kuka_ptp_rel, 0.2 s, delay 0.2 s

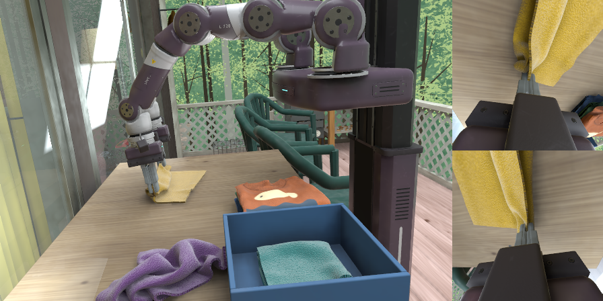R joints 0 73 3 72 0 39 -90, 524 -189 44, -11 0 -99, 99 -1 -11, 4. L joints -19 81 -6 66 -3 46 -70, 523 39 40, -11 7 -99, -99 0 11, 3. Torso joints 800. Base. Camera 368 963 373, -6 -96 -26, -99 8 -8

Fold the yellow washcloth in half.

R: PTP_REL {A1 -0.01, A2 -3.12, A3 0.60, A4 2.88, A5 0.10, A6 -0.78, A7 -0.12}
R: GRIP(0.0)
L: PTP_REL {A1 -0.46, A2 -3.54, A3 0.74, A4 3.76, A5 -0.81, A6 -1.59, A7 1.16}
L: GRIP(0.0)
